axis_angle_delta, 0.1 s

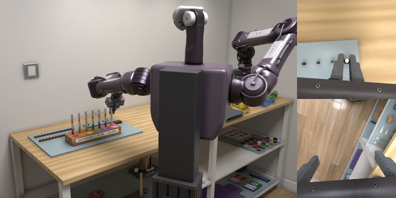R 490 -149 279, 0 0 -100, 0 100 0, 110. L 541 656 67, 31 42 -85, 81 -59 0, 10. Base. Camera -1082 -291 621, 89 38 -24, 39 -92 0

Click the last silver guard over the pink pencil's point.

right position: 0.0 0.0 0.0; rotation: 0.18 -0.98 -0.02 0.1
left position: -2.1 -1.0 5.1; rotation: -0.11 0.15 0.98 0.5; gripper: 0.0
base: 0.0 0.0 0.0
